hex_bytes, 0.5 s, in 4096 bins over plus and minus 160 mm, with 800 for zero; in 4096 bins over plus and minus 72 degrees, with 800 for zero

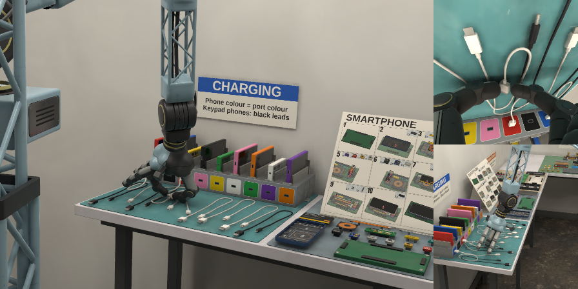R -107 484 1635, -6 91 41, -91 -22 35, 14, tips 0 -20 158, 30 124 157, 0 18 160, -30 125 157. Camera 495, 1 20 98, 100 -5 0

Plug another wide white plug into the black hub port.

800800800800800800FFF80083A7FB8007EE80F8007B37EE800800800
